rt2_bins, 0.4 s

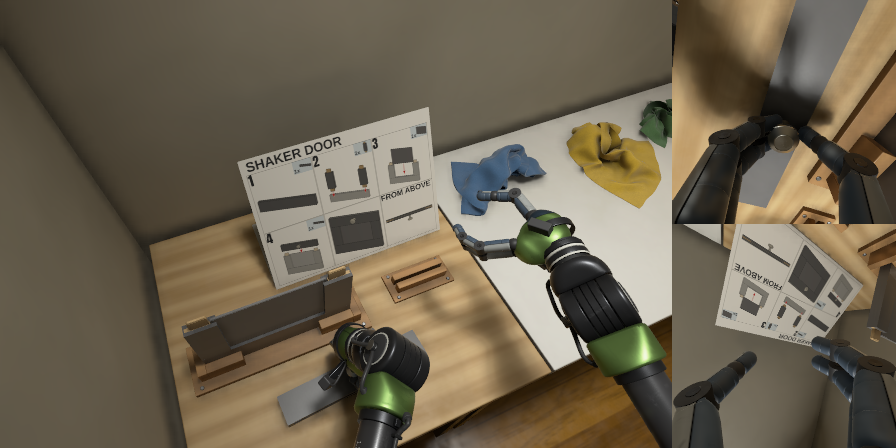R 552 -77 276, 72 60 -35, -70 65 -31, 60, tips 0 -39 146, 12 38 146, -12 38 147. L 386 146 37, 0 0 -100, 83 56 0, 17, tips 0 24 146, 12 -10 147, -12 -9 147. Camera 152 217 858, 57 -8 -82, -12 -99 1

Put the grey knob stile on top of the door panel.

0 128 128 128 128 128 128 133 128 128 128 128 128 128 128 128 128 128 129 144 130 125 128 255 128 105 117 128 147 118 128 144 119
